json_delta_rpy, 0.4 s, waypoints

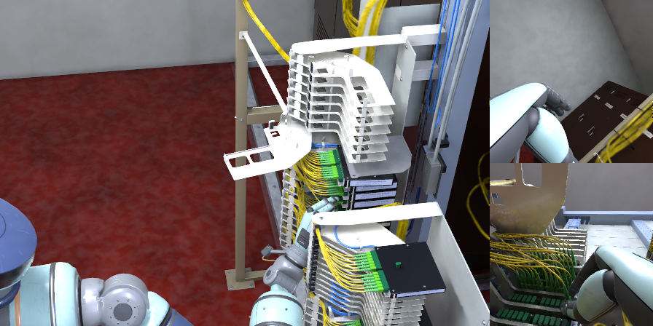R 355 -730 982, 58 -81 8, -11 2 99, 0, tips 16 37 124, 16 56 124, 7 45 62, -10 43 56. L 513 113 1167, 21 -98 5, -96 -22 -20, 96, tips 15 12 123, 21 -106 124, 4 -106 125, -13 -107 122. Camera -992 -296 2306, 75 -12 -65, -15 -99 1

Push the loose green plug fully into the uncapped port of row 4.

{"right": {"position": {"x": 0.6, "y": -2.4, "z": 0.5}, "thumb": {"thumb_x": 2.3, "thumb_y": 9.3, "thumb_z": -3.1}, "index": {"index_x": 1.1, "index_y": -8.2, "index_z": -3.1}, "middle": {"middle_x": -0.1, "middle_y": 0.1, "middle_z": 0.5}, "ring": {"ring_x": 0.0, "ring_y": 0.0, "ring_z": -0.1}}, "left": {"position": {"x": 0.1, "y": 0.0, "z": 0.3}}}
